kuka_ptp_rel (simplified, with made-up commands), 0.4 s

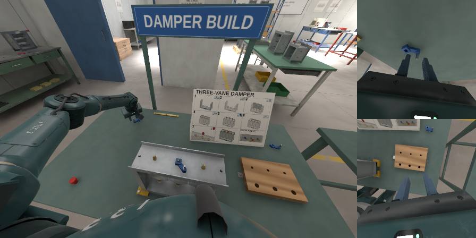R joints 106 100 -82 123 99 -94 4, 334 -421 321, 28 10 -96, 34 -94 0, 35. L joints 80 33 -114 44 81 -52 -111, 644 426 45, 28 30 -91, -73 68 0, 32. Torso joints 481. Base. Head 11 42. Camera 111 16 575, 73 14 -67, 19 -98 0

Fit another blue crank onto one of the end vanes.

L: PTP_REL {A1 -1.85, A2 -1.23, A3 0.59, A4 -2.69, A5 0.29, A6 1.11, A7 -1.00}
